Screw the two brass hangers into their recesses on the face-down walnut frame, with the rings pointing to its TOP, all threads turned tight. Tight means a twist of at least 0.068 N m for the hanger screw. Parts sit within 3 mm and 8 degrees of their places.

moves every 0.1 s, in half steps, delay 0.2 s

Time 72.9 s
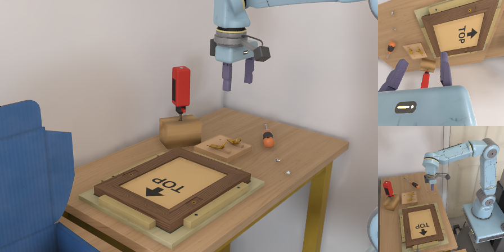C521 R522574493500600500437500422072e588518445

hold
R500500503
R501502506500502500466
R504506515500504500500
R505512529500506500500
R507520553500508500500
R510530573500510500500
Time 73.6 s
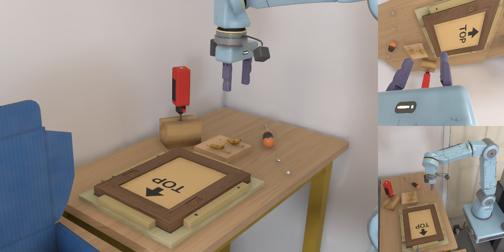C521 R523575494500600500436500423053e588518446

R514540588500514500500
R515546596500514500500
R514554601500514500500
R516560602502514501500
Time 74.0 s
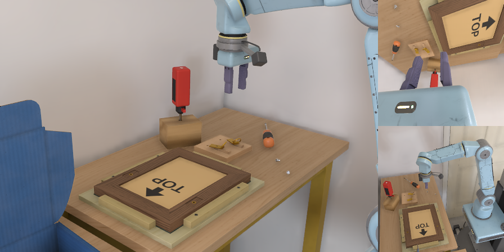C521 R525581509500600499430500428038e583520453

R515564596502514501500
R513566592503514500500
R512574587501514498500
R512582580500514500500
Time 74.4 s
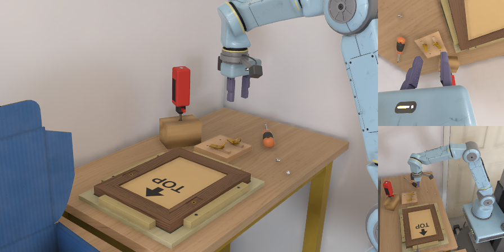C521 R528594531500600499423499436038e576525467

R511586566502514501500
R507586548502514501500
R504576528500512500500
R500558513500510500500
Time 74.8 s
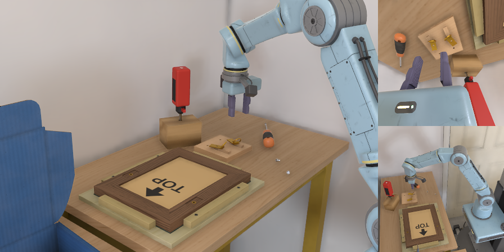C521 R530611548500600500417500444038e569534481

R500536503
R499518502503504500500
R500506500
hold
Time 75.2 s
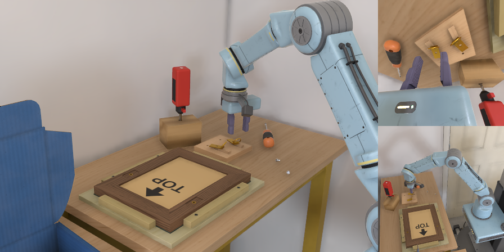C521 R531624552500600499413500451038e566539487

R500500500
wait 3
R500502500
R500506500
R502516501
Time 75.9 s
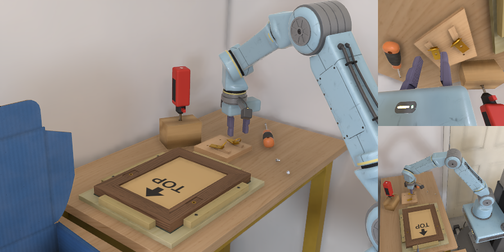C521 R531625552500600500412500452038e566539487

R502524501
R503526502
R503524502499500502500
R504518501
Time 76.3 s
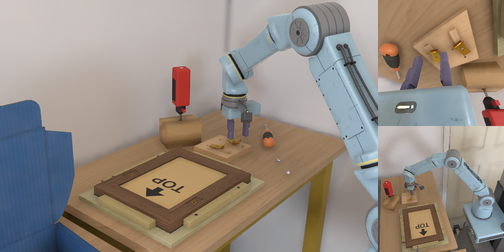C521 R531628552500600500412500452038e565540488

R502510501
R500502500
hold
R500500500500500500484
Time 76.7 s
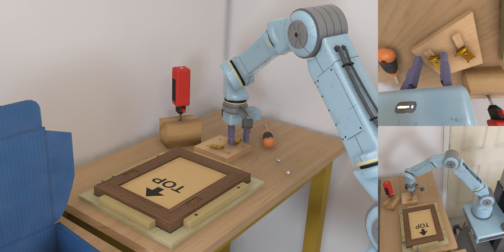C521 R532632552499600500412499452038e565541489

R500500500
hold
hold
hold
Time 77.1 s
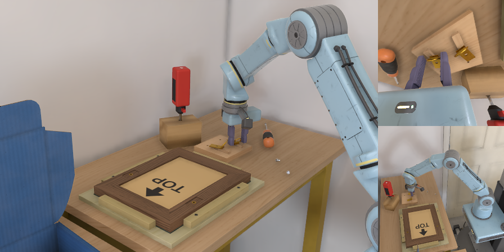C521 R532632553500600500412499452027e565541489

R500500500500500500495
hold
hold
R500496500
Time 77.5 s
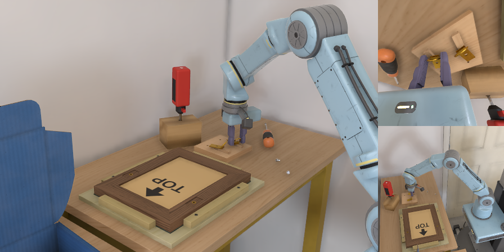C521 R532632552499600500412499452026e565541489

R500492497
R496480492
R489468482500502500500
R474466458500508500500
R457470435500516500500
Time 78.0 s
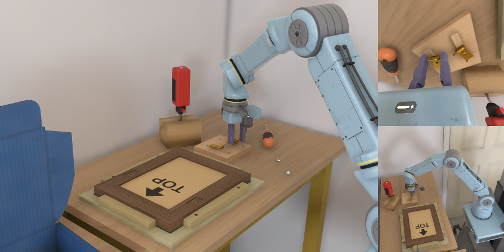C521 R531630552499600500412499452026e565540488

R439478421500526500500
R428482416498534499500
R417486414498540499500
R414490418500544500500
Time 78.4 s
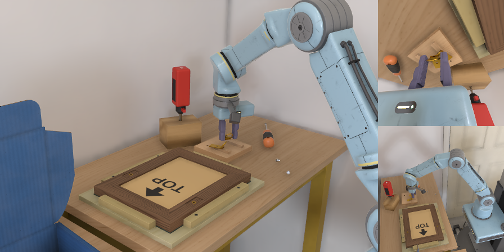C521 R523624539499600500407500462026e563535479

R410494424500546500500
R404496428500546500500
R401500432500546500500
R400500437499544502500
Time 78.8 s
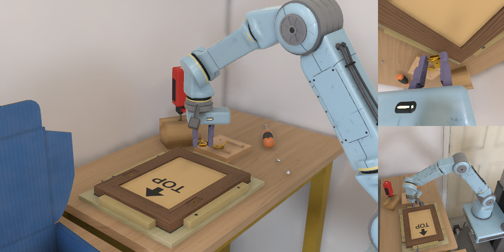C521 R504621521500600500400500494026e555534468

R399502444499544502500
R396506449502544501500
R401510455502544501500
R412512464499542502500
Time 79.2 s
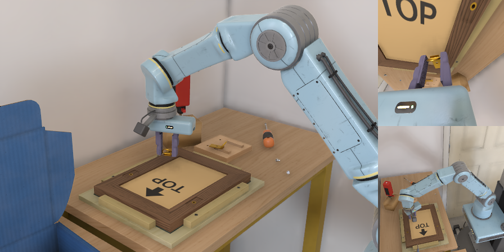C521 R483621508500600500404500527026e542540461

R434516478499536502500
R457520487500528500500
R479518494502518501500
R494510498500508503500
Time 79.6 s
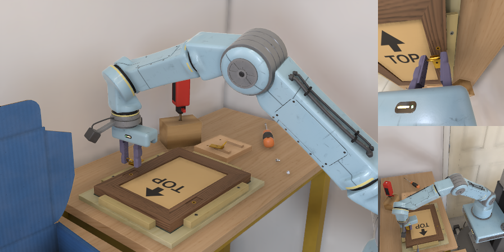C521 R464624500500600500417500555026e530550457

R502504501
R500502503500500500500
hold
hold
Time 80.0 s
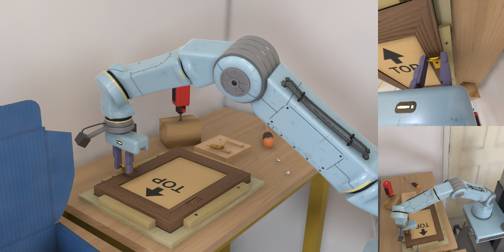C521 R461627499499600500422499562026e527553456

hold
R502500501
hold
R503504500
R504508498498502499500
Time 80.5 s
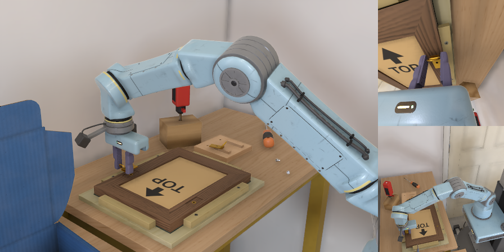C521 R461627499500600500422500562026e527553456

R505510496
R504512498
R502510497
R501510498
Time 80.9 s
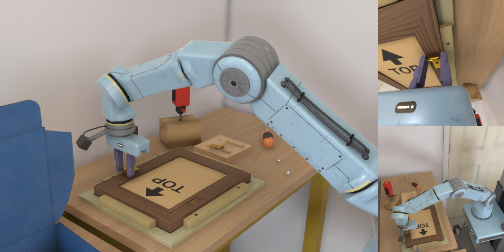C521 R462628499500600500422500563026e527553456

R500506500
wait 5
R497504500
hold
R498504499500500500510
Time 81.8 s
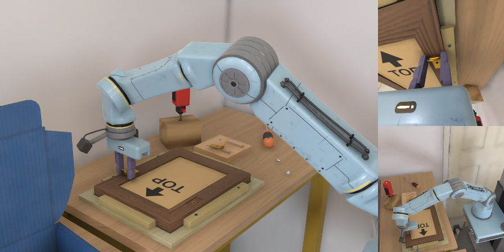C521 R462630498500600500422501563026e527553456

R498502499500500500508
hold
R500500500
hold
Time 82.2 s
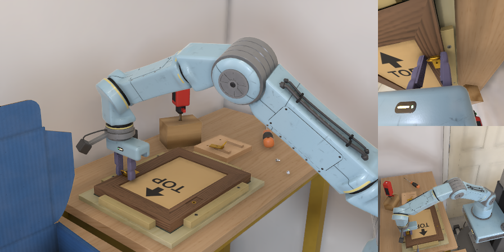C521 R462630498501600500422501563034e527554456

R499500502
R498500503
hold
hold
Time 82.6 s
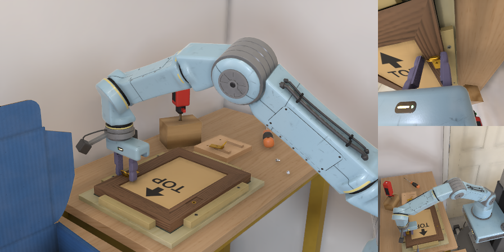C521 R462630498500600500422501563034e527554456

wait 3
R500496500
R500492500
R500478500
R503466502500500500504
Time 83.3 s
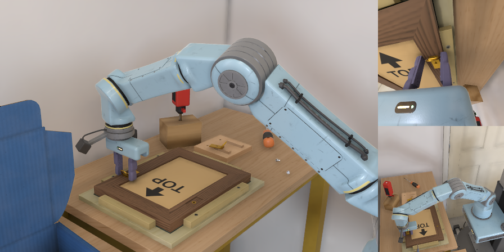C521 R462630499500600499422501563034e527554456

R522464517500498500500
R546468535500494500500
R568476549500482500500
R579486555500466500500
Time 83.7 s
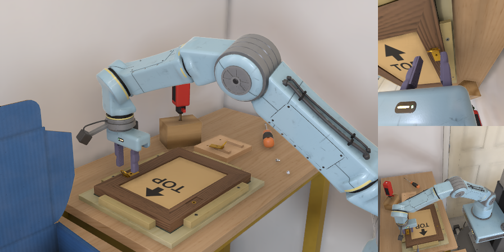C521 R463624500500600500422500562038e529551456

R581492559500448500500
R583494560501434498500
R584496561501426498500
R584498561501422498500
